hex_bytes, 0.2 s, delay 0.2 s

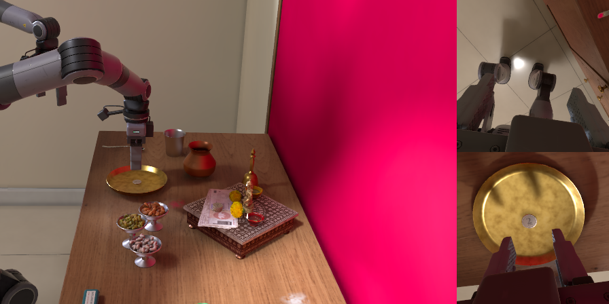R -209 682 1369, -1 100 -1, 17 -1 -99, 48. L -501 594 1593, 0 100 0, 79 0 -62, 94. Camera 756, 3 42 91, 100 -7 0

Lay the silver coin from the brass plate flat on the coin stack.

80180687A8168098747E2800800800800800800000
